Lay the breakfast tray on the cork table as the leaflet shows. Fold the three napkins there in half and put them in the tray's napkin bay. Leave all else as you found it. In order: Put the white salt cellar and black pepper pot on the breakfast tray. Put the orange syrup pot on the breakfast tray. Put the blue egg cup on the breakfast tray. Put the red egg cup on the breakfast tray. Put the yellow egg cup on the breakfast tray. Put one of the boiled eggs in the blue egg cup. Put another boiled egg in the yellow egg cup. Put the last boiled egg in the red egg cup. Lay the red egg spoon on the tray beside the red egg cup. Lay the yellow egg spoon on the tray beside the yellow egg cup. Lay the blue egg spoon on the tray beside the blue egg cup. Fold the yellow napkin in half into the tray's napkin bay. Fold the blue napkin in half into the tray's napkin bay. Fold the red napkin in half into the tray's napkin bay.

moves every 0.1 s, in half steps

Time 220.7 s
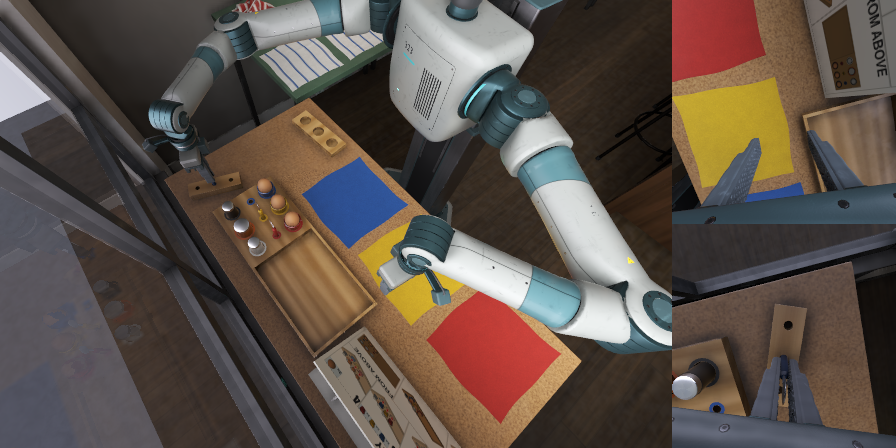C565 R403704390500600500471500596011e433638470 L541680300500600501415500447066e622622272

R500436503497504500500
R501426502499508498500
R507416500499512498500
R515414496500516500500
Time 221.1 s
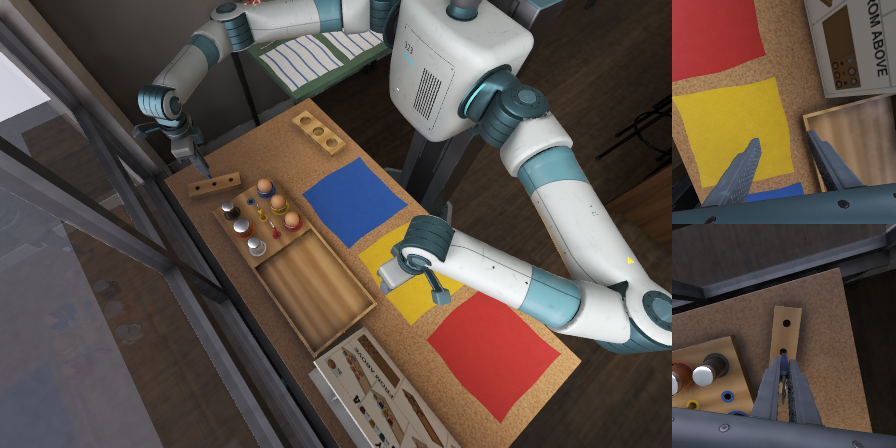C565 R403693390500600500475500597011e432632470 L542680300500600501415500447066e622622272

R522432493500524500500
R527454489500532500500
R533478487500538500500
R536490485500542500500
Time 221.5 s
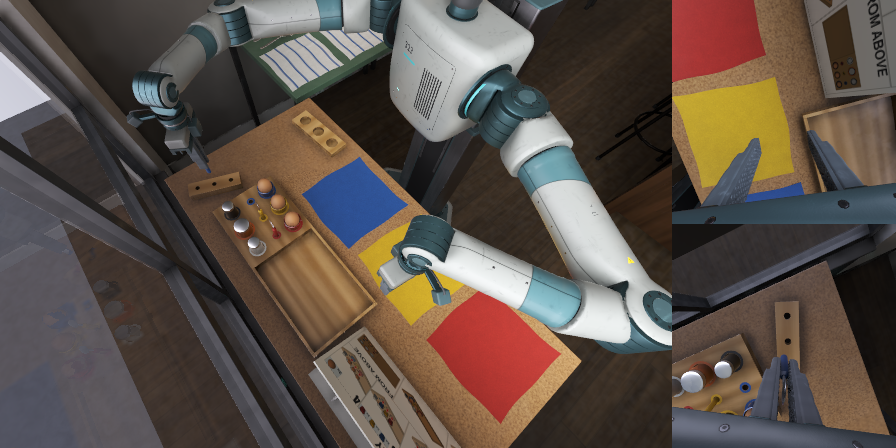C565 R407684389500600500488500599011e432629469 L542680300500600501415500447066e622622272

R539496482499542498500
R544498482499542498500e502502486
R545498480499542498500e502502483
R545498480500542500500e502498483
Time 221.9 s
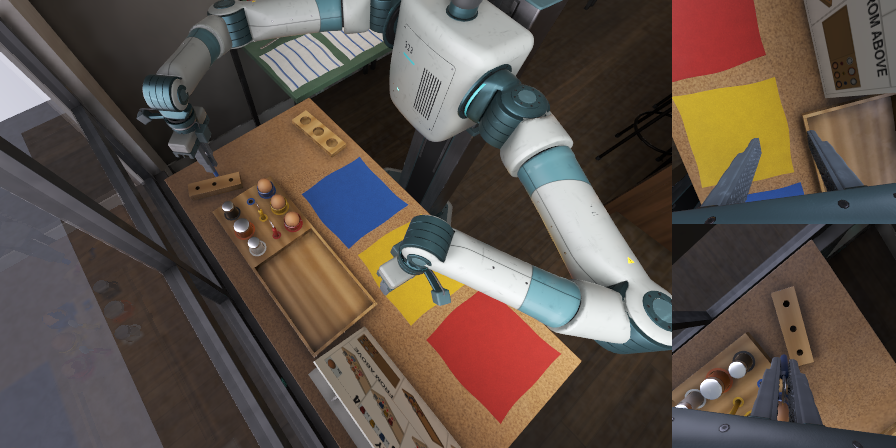C565 R414683385500600499516501599011e432629468 L541680300500600501415500447066e622621272

R545498480500542500500e503502480
R545498480500542500500
R547496479499544498500
R545498480499544498500
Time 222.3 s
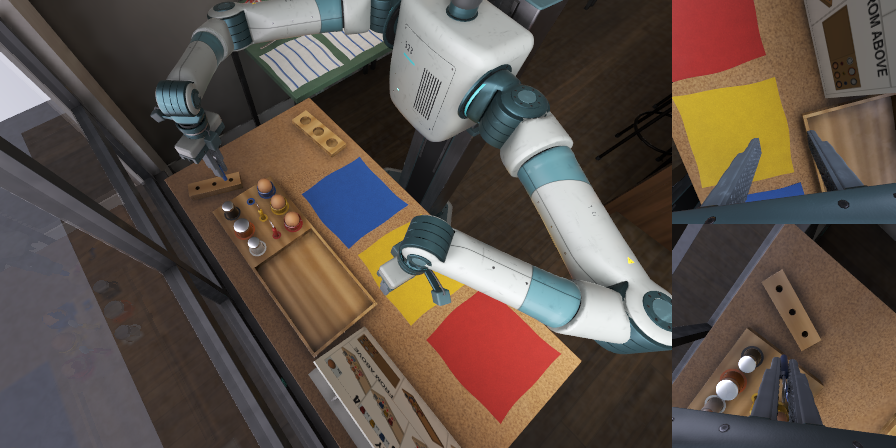C565 R421683381500600500536500593011e432629465 L542680300500600501415500447066e622622272

R545498480499542498500
R545498480500542500500
R544500482500542500500
R541502484500542500500
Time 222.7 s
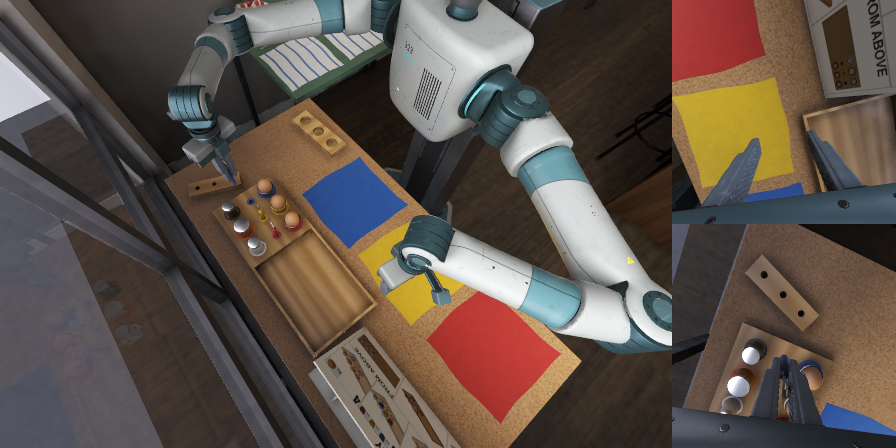C565 R429683377500600500561501579011e433630461 L542680300500600501415500447066e622622272

R536508485499538498500
R533516487499534498500
R526536491499522498500
R518554494500512500500
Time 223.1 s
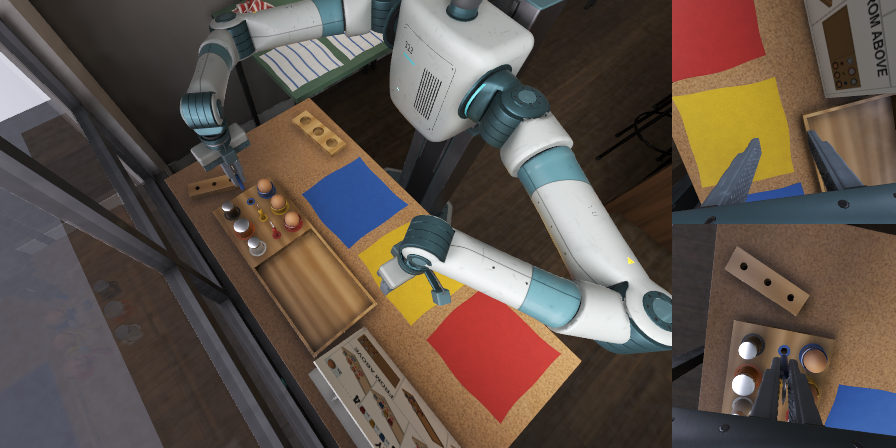C565 R435686375500600499576500565011e434633459 L542680300500600501415500447066e622622272

R510562497
R504560499
R501548502
R501540502
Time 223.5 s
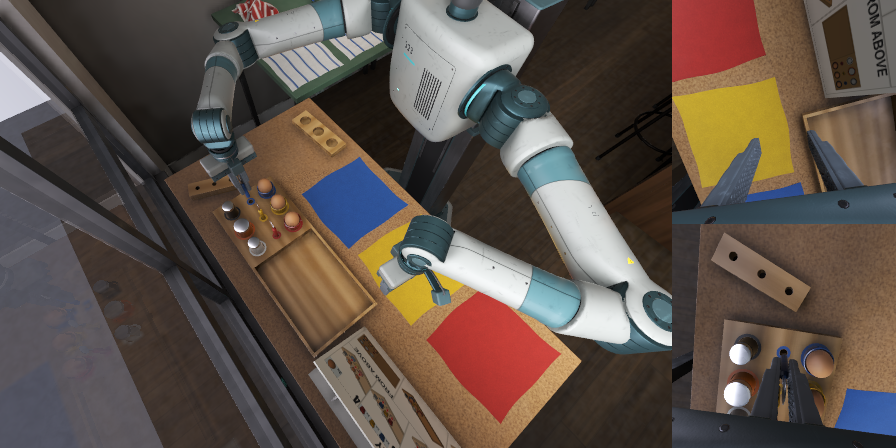C565 R436695374500600500577500564011e434639458 L541680300500600501415500447066e622622272

R501526504e502510499
R500518503
R500508503
hold
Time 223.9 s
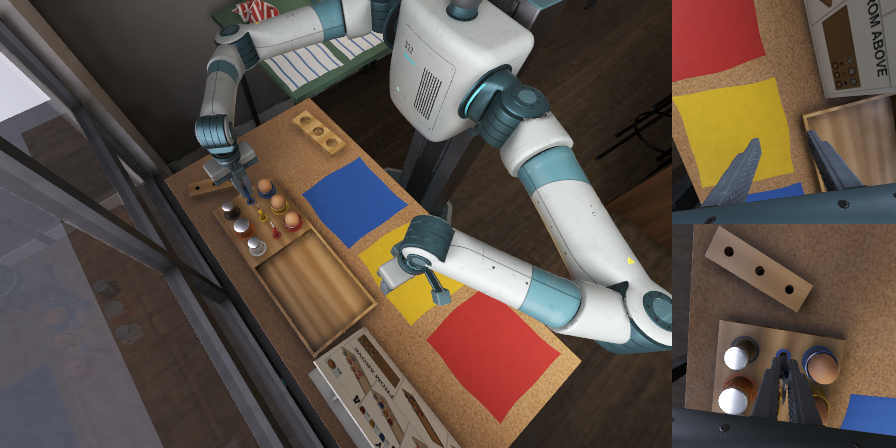C565 R436700374500600500577500564011e435640459 L542680300500600501415500447066e622622272

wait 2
R501500502
R501504502
R500506500
R501508502
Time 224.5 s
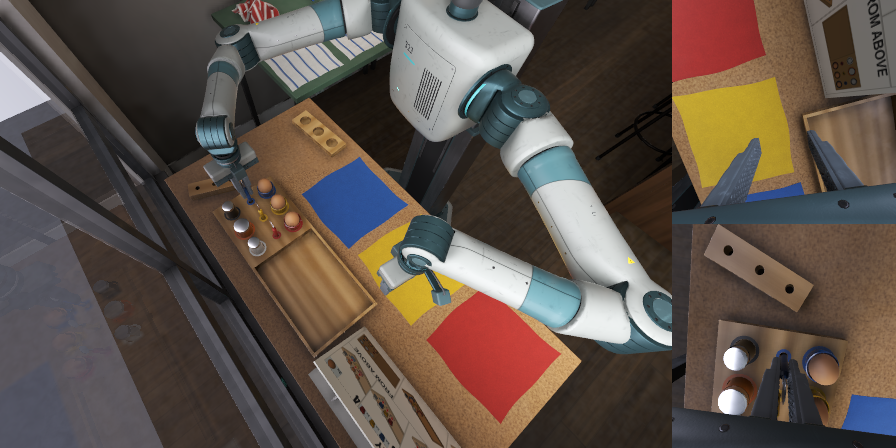C565 R436701374500600499577500564011e435641459 L542680300500600501415500447066e622622272

R501510502
R501510502
R501512502
R501514502
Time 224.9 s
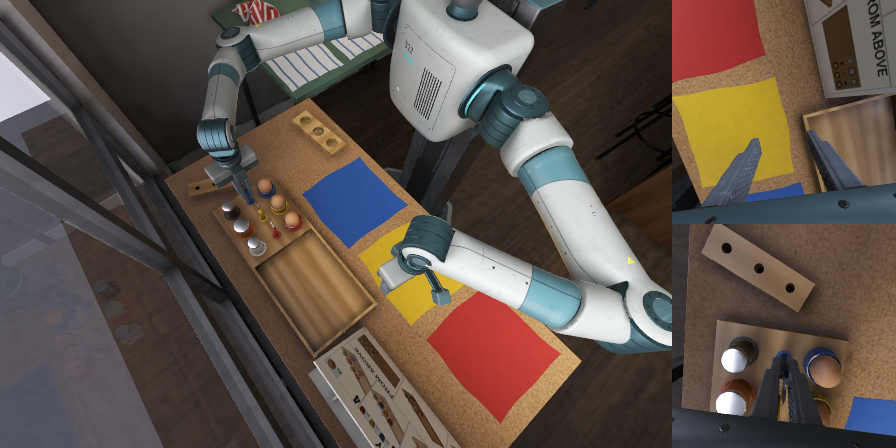C565 R436703373500600500577500564011e435642459 L542680300500600501415500447066e622622272

R501516502
R501516502
R500516503
R501514504
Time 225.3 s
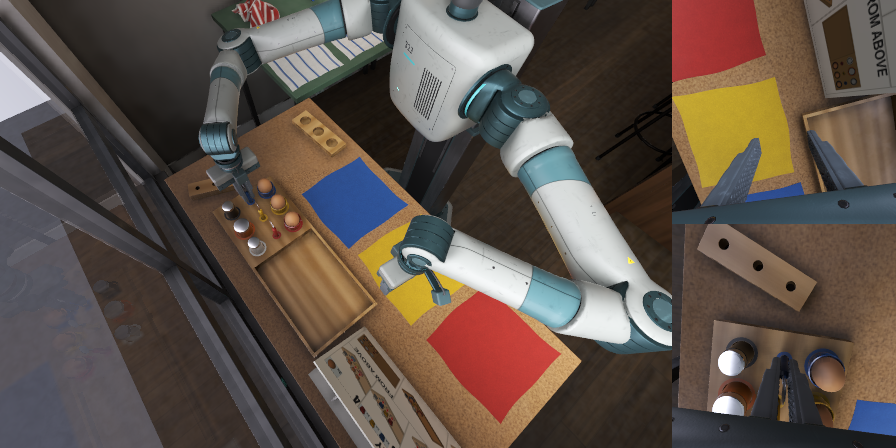C565 R436706373500600499577500564011e435644459 L542680300500600501415500447066e622622272

R501512504
R501508504
hold
hold
